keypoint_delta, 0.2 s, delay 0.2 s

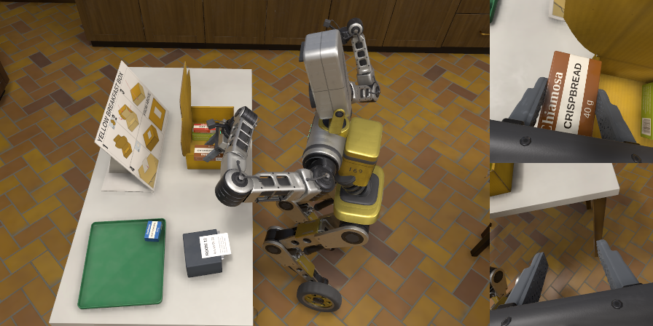R 300 1112 1508, -74 67 -4, -6 0 100, 60. L -109 1141 1000, -62 79 0, 0 0 100, 56. Base. Camera 1287, 1 77 64, 100 -2 0

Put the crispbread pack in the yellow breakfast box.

R500500500500500500500500500 L497515594500500487501501513
